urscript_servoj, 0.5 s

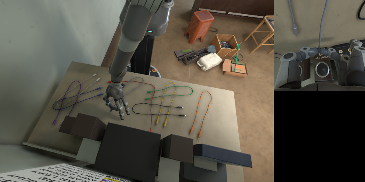R joints -19 58 -24 125 -4 -43 -32, 600 -55 63, 58 -7 -81, 30 95 13, 4, tips 0 -17 158, 30 103 173, 0 10 161, -30 99 174. Torso joints 898. Base. Camera 817 158 863, -42 -10 -90, -22 98 0
servoj([-0.3278, 1.0118, -0.4167, 2.1872, -0.0709, -0.7523, -0.5585])
rq_move(248)
set_thumb([0.000, -0.017, 0.158])
set_index([0.030, 0.103, 0.173])
set_middle([0.000, 0.010, 0.161])
set_ring([-0.030, 0.099, 0.174])
set_torso([0.898])
set_base([0.000, 0.000, 0.0000])

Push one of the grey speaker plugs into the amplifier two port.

servoj([-0.4954, 0.9012, -0.3603, 2.2336, -0.0632, -0.7018, -0.6007])
rq_move(255)
set_thumb([0.000, -0.009, 0.154])
set_index([0.030, 0.100, 0.175])
set_middle([0.000, -0.002, 0.154])
set_ring([-0.030, 0.094, 0.176])
